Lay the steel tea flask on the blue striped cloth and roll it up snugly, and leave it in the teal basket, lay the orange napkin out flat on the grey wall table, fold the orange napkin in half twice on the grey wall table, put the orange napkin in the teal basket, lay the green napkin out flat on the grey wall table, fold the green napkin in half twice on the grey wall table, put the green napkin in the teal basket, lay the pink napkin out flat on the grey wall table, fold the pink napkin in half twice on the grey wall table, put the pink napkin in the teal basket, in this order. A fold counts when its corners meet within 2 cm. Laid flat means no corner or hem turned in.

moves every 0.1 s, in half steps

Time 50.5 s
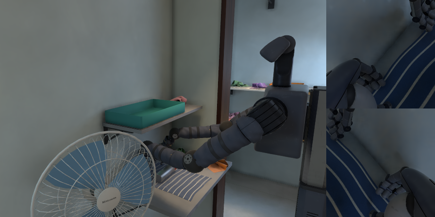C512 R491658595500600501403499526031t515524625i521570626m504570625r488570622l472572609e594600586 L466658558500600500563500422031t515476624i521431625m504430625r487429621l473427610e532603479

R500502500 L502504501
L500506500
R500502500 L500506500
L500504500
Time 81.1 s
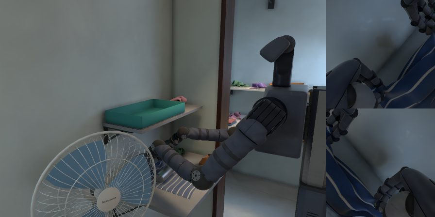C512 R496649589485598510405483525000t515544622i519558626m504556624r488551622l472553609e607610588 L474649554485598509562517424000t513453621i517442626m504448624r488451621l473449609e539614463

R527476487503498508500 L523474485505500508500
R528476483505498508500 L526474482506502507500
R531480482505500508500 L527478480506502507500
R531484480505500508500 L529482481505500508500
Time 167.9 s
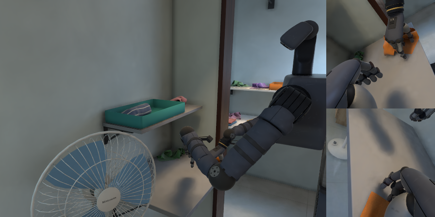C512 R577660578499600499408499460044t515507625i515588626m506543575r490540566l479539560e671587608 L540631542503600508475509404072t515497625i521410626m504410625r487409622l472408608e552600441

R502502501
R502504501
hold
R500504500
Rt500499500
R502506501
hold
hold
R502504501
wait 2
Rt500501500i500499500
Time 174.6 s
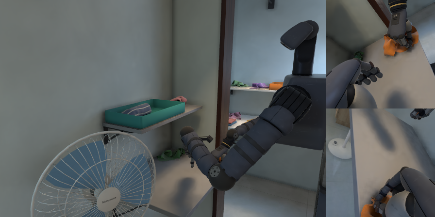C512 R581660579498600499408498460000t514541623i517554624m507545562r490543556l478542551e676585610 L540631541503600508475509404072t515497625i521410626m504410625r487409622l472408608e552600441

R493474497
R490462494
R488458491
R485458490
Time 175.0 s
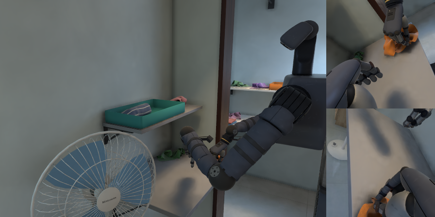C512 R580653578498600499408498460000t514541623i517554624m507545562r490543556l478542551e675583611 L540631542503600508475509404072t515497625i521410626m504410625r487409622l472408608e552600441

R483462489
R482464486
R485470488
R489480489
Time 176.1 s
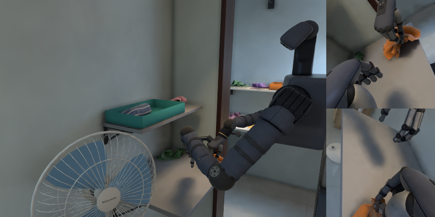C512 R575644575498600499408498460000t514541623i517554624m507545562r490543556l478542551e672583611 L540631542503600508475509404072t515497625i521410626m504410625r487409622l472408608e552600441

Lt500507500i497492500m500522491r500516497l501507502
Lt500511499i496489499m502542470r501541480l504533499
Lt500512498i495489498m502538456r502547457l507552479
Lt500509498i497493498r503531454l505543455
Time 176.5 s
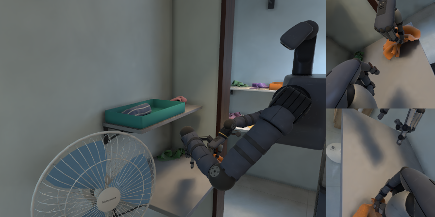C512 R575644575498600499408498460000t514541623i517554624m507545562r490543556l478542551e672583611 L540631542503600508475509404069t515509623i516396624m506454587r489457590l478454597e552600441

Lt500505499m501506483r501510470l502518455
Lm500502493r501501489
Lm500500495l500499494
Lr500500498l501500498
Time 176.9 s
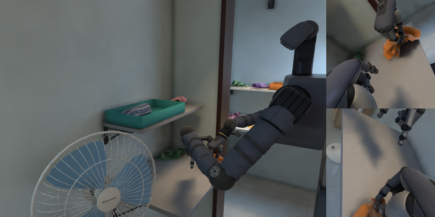C512 R575644575498600499408498460000t514541623i517554624m507545562r490543556l478542551e672583611 L540631542503600508475509404072t515512623i515394623m506456575r490460570l479462562e552600441

Lr500499496l500499498
Lr500500498l500499499
Lr500500498l500500499
hold
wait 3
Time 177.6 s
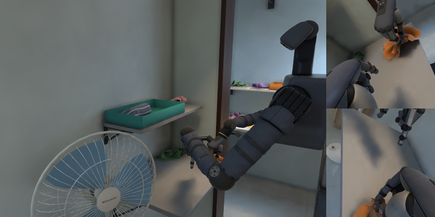C512 R575644575498600499408498460000t514541623i517554624m507545562r490543556l478542551e672583611 L540631542503600508475509404072t515512623i515394623m506456574r490460567l479461559e552600441

R498492499 L500498496500496496500t500499501i500501501
R497482497500502500500 L497498490500492489500t500498501i500502501
R494472493 L495498485498488482500
R492466493500502500500 L492498482497484475500t500497501i500503501
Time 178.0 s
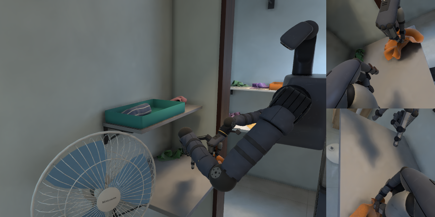C512 R574639574498600499408498461000t514541623i517554624m507545562r490543556l478542551e671582612 L539630539512599508483510402070t515511623i515396624m506456574r490460567l479461559e552600440

R492464493501504498500 L492498482498482473500t500496501i500506502m500500499r500500499
R492462493 L494500483497482475500t500497501i500502501m501500500
R493458491500502500500 L494500483497482475500t500495501i500506501
R492458493500504500500 L494500483498482473500t500491502i500510502m500500497r500500497l500499498
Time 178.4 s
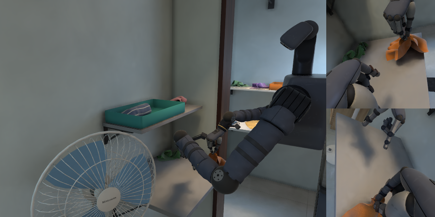C512 R573630572499600499407499464000t514541623i517554624m507545562r490543556l478542551e669581613 L538630535531595509499510400060t515505625i515405627m507456574r490460566l479461559e554601437

R492458493 L494500483498482473500t500499500i500498499m499500500r500499500l500499500
R492458493501502498500 L496500483497482475500t500494501i499500500m500500499r500499499l500500499
R492458493501504498500 L496500483497482475500t500502499i499491498m500500502r500500502l500500501
R492456493 L495500485497480475500t500499499i500495498r500500501
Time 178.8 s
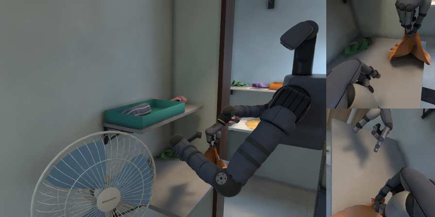C512 R571621571500600500406500466000t514541623i517554624m507545562r490543556l478542551e666579614 L538629532547587513515506401056t515502625i515404627m506456574r490460566l478461559e555602434

R492456493500502500500 L497502486499482476500
R492456493500504500500 L497502486501482475500t500499499i500499499
R492452493500504500500 L499504485505480476500
R492452493501504498500 L499504485511480478500t500498500
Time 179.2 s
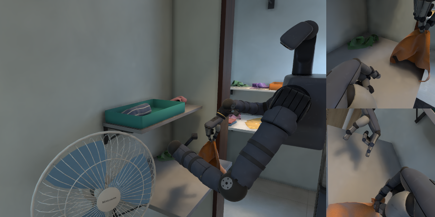C512 R569611569499600500405500469000t514541623i517554624m507545562r490543556l478542551e662577615 L538630529560577523530505405054t515501624i515407627m506456574r490460566l478461559e559604430

R492452493501504498500 L501504486511480478500t500495501
R492450493500504500500 L499504487511480478500t500487501i500505501m500500497r500500498l501500498
R492450493500506500500 L501504487511482478500t500499500i500498498m500501500r499500500l501500501
R492450493 L501504487511482476500t500499500i500495499l500500501
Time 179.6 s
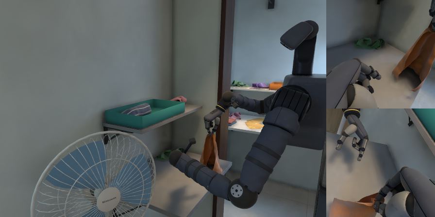C512 R567600568500600500404500472000t514541623i517554624m507545562r490543556l478542551e656575616 L538630527567563538545506411047t515494625i515409627m506457573r490460565l479461559e565607426

R492448493500504500500 L501504487513480477500t500489499i500506500m500500499r500500499l500500499
R492446493500504500500 L503506486512480479500t500501500i500500499m500499500r501500500l500500501
R492444493500504500500 L502506488511480478500i500504498l500500501
R492444493500504500500 L502506490511480478500t500502500i500497499m500500501l500500501
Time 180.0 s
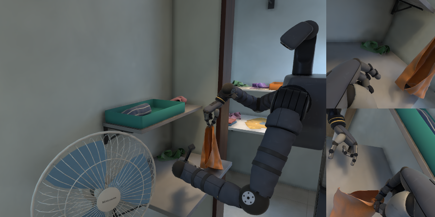C512 R566588566500600500403500475000t514541623i517554624m507545562r490543556l478542551e649571616 L539630525570547554559505420046t515494625i515410626m506456574r491460566l478461560e573610422

R491446495500506500500 L504506489511480478500t500502499i500498499m500500501
R491446495498506499500 L504506489511482478500t500501500i500502500
R493454495 L505504493509484482500t500495500i500510500m500500499r499500499l501500498
R497468497500502500500 L504504495507488488500t500499500i500501500m500501500r499500500l501500500
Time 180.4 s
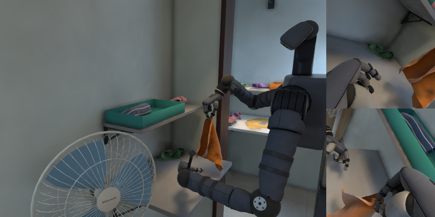C512 R564577565500600500402500478000t514541623i517554624m507545562r490543556l478542551e643566616 L539631523567533566570501428041t515491625i515415626m506456574r490460565l479461559e581613420

R498484499 L501502498t500493499i500505500m500500499r500500499l500500499
L500502500501500498500t500504500i500497500m500500501r500500501l500500501
Lt500504500
hold
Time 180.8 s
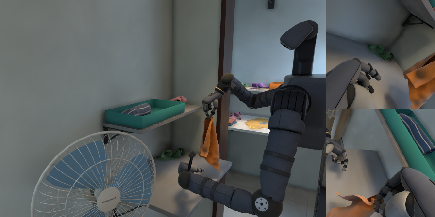C512 R564576565500600500402500479000t514541623i517554624m507545562r490543556l478542551e641565616 L539631523567531567571500429044t515493625i515412626m506456574r490460566l479461560e583613420

hold
hold
L502498501
hold
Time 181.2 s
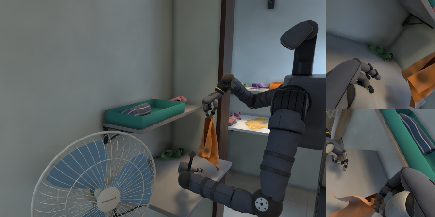C512 R564576565500600500402500479000t514541623i517554624m507545562r490543556l478542551e641565616 L540631523567531567570501429045t515494625i515412626m506456575r490460566l479461560e583613420

hold
hold
hold
hold
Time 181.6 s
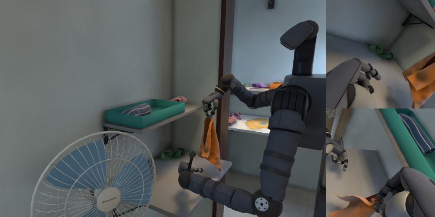C512 R564576565500600500402500479000t514541623i517554624m507545562r490543556l478542551e641565616 L540631523567531567570501429045t515494625i515412626m506456575r490460566l479461560e583613420

hold
hold
hold
hold
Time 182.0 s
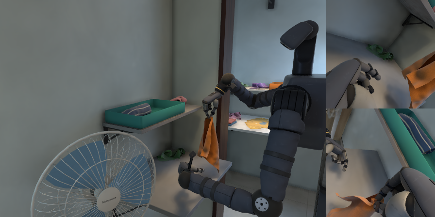C512 R564576565500600500402500479000t514541623i517554624m507545562r490543556l478542551e641565616 L540631523567531567570500429045t515494625i515412626m506456575r490460566l479461560e583613420

hold
hold
hold
hold
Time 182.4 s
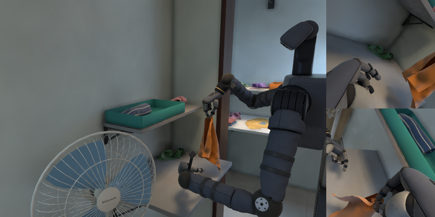C512 R564576565500600500402500479000t514541623i517554624m507545562r490543556l478542551e641565616 L540631523567531567570501429045t515494625i515412626m506456575r490460566l479461560e583613420

hold
hold
hold
hold
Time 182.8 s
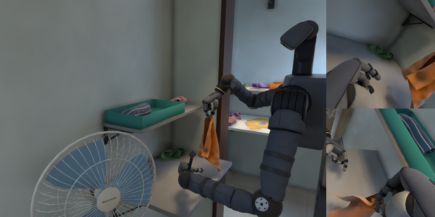C512 R564576565500600500402500479000t514541623i517554624m507545562r490543556l478542551e641565616 L540631523567531567570501429045t515494625i515412626m506456575r490460566l479461560e583613420

hold
hold
hold
hold
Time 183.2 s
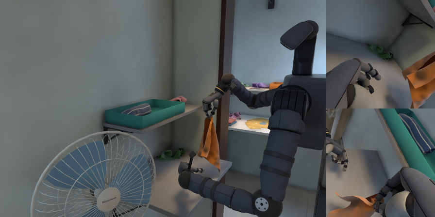C512 R564576565500600500402500479000t514541623i517554624m507545562r490543556l478542551e641565616 L540631523567531567570501429045t515494625i515412626m506456575r490460566l479461560e583613420

hold
hold
hold
hold
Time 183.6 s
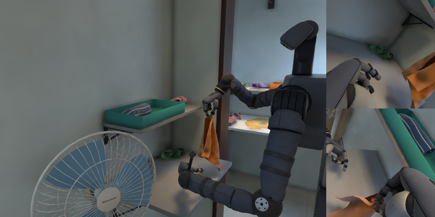C512 R564576565500600500402500479000t514541623i517554624m507545562r490543556l478542551e641565616 L540631523567531567570501429045t515494625i515412626m506456575r490460566l479461560e583613420

hold
hold
hold
hold
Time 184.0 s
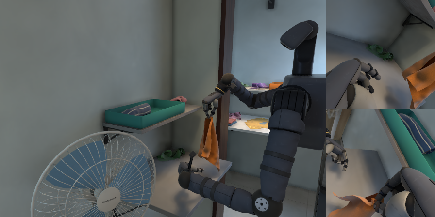C512 R564576565500600500402500479000t514541623i517554624m507545562r490543556l478542551e641565616 L540631523567531567570501429045t515494625i515412626m506456575r490460566l479461560e583613420

hold
hold
hold
hold
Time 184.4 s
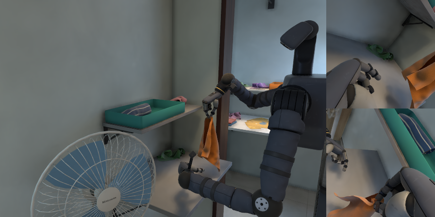C512 R564576565500600500402500479000t514541623i517554624m507545562r490543556l478542551e641565616 L540631523567531567570501429045t515494625i515412626m506456575r490460566l479461560e583613420

hold
hold
hold
hold
L506490500499496502500i500499500
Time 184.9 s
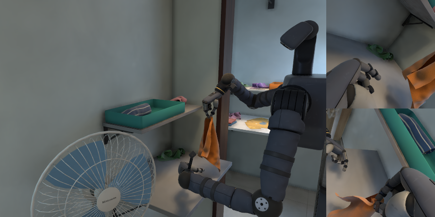C512 R564576565500600500402500479000t514541623i517554624m507545562r490543556l478542551e641565616 L540631523567531567571501429045t515494625i515412626m506456575r490460566l479461560e583613420

L514478501499490504500t500495500i500504500m500500499r500500499l500500499
L524468505499484504500t500499500i500502500m500500499r500499500l501500500
L531460508498480506500t500495500i500504500r500500499
L535462514497478507500t500500499i500501500m500500501r500500501l500500501
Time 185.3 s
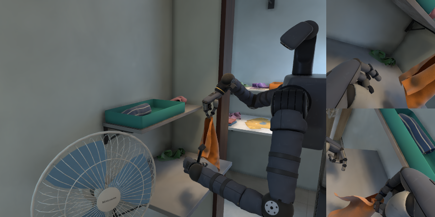C512 R564576565500600500402500479000t514541623i517554624m507545562r490543556l478542551e641565616 L545624525556535575579502439040t515491625i515415626m506456574r490460566l479461559e589613415

L535470520499478508500t500495500i500504500m500500499r500500499l500500499
L534476528499478508500t500501500i500501500m500500501r500500501l500501500
L533482532499476508500t500495500i500504499m500500499r500500499l500500499
L532488534499476508500t500501500i500500499m500500501r500500501l500500501
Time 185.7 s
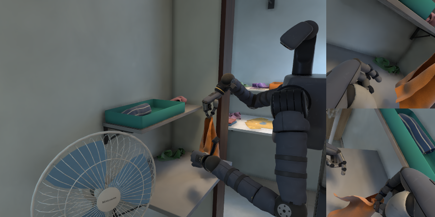C512 R564576565500600500402500479000t514541623i517554624m507545562r490543556l478542551e641565616 L552619531540539583588507454035t515488624i515419625m506456574r490460566l479461559e600615416

L530496538497478507500
L526504542498488506500t500501500i500499500e552514548
L523512545i500501500e512508530
R498500499 L517522545t500494500i500506500m500500499r500500499l500500499e492506521
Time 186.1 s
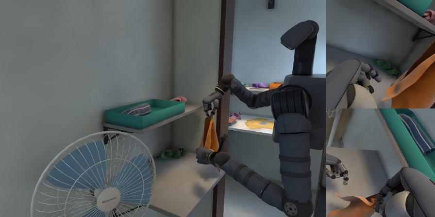C512 R564576565500600500402500479000t514541623i517554624m507545562r490543556l478542551e641565616 L557620541532541585591510461036t515489624i515418625m506456574r490460566l479461560e611618426

L514524542t500498500i500502500m500500499e488506519
L512520535t500495500i500504500e490504515
L510516525t500501500i500498500m500500501e493504512
Re501494503 L504508512r500500501l501500500e496502505
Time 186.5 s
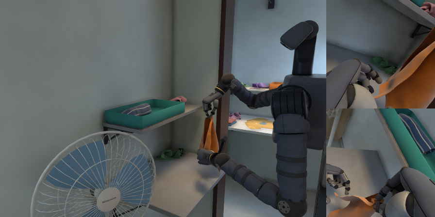C512 R564576565500600500402500479000t514541623i517554624m507545562r490543556l478542551e641565616 L559625548533541585591510461032t515485624i515421625m506456574r490460566l478461559e608619430

hold
hold
hold
hold
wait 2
